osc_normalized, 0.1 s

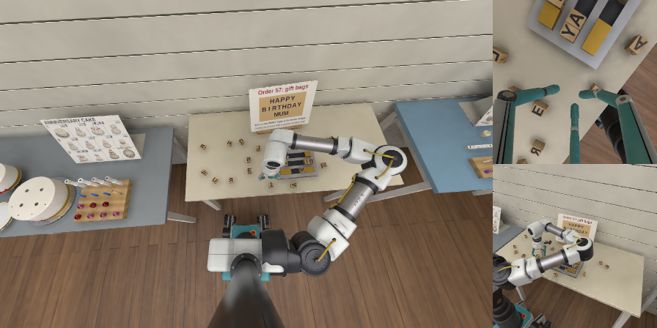R 381 -106 61, 4 0 -100, -99 -12 -4, 33, tips 0 -38 200, 13 7 200, -13 7 200. Base. Camera 115 -8 920, 36 1 -93, 1 -100 0

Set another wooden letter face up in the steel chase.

[-0.027, 0.174, -0.011, -0.002, -0.009, 0.001, 0.63, 0.000, 0.000, 0.000, 0.000, 0.000, 0.000, 0.000, 0.000, 0.000, 0.000, 0.000, 0.000]
